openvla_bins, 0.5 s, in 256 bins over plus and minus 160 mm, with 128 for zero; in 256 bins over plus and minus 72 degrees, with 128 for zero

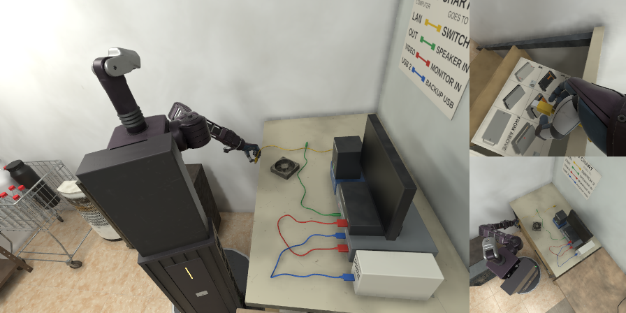R 118 19 1276, 55 84 0, 64 -42 64, 17, tips 14 19 90, 14 60 91, 5 37 63, -8 34 55, -18 33 50. Base. Camera 1632, -18 -77 -62

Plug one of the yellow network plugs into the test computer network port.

128 128 128 126 128 128 55 128 128 128 128 128 128 128 128 128 128 128 128 128 128 128 128 128 128
